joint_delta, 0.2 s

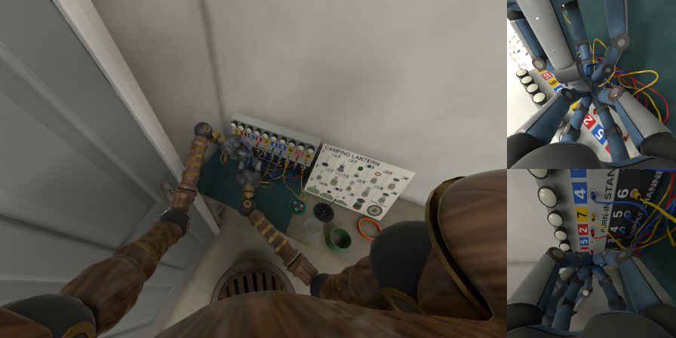R joints -30 -9 -2 103 -83 -46 -52, 681 -105 170, 97 -24 -5, 14 71 -70, 15, tips 0 -19 176, 18 0 176, 0 16 175, -15 0 175. L joints 2 31 -21 78 57 -91 -41, 717 -103 181, -7 -74 -67, -39 63 -67, 0, tips 0 10 180, 11 -3 181, -1 -8 180, -9 1 180. Torso joints 470. Base. Head -10 54. Camera 108 -13 905, 57 -11 -81, -18 -98 0

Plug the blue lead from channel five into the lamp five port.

R500500500500500500500503t500499502i502500504m500502504r498500504 L500500500500500500500500t500466474i451503456m501546458r546499459 E500500
